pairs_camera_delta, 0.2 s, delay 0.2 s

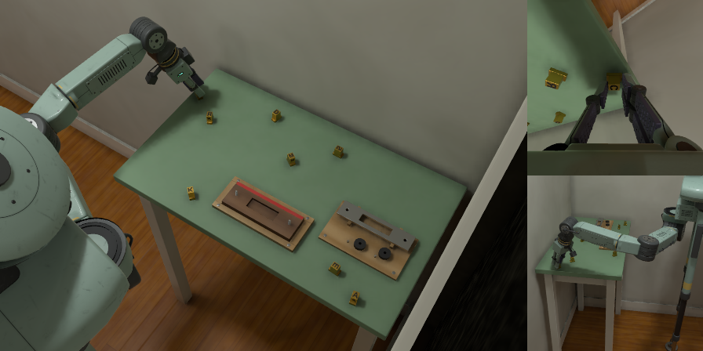R -184 -242 1572, 37 38 85, -43 -74 52, 23. Base. Camera 1195, -2 -56 -83

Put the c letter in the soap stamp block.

position x=+0 y=+0 z=+0 rotation rx=+0.0 ry=+0.1 rz=+0.0 grip=-12 | base forward=+0 left=+0 turn_left=+0.0
